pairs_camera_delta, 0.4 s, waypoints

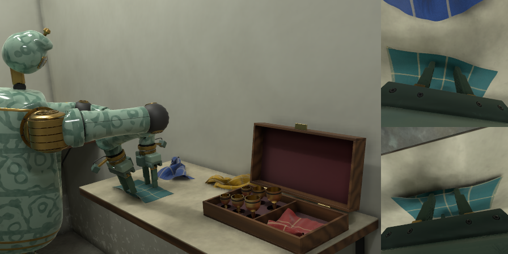R -224 227 1711, 30 88 37, -62 -11 78, 42. L -150 212 1771, 8 97 22, 61 13 -78, 42. Base. Camera 586, -8 -97 -21

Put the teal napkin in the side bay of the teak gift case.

R: position x=+1 y=+2 z=+1 rotation rx=-0.1 ry=+0.0 rz=+0.1 grip=-3 | L: position x=+0 y=+1 z=+0 rotation rx=-0.1 ry=+0.0 rz=+0.0 | base forward=+0 left=+0 turn_left=+0.0
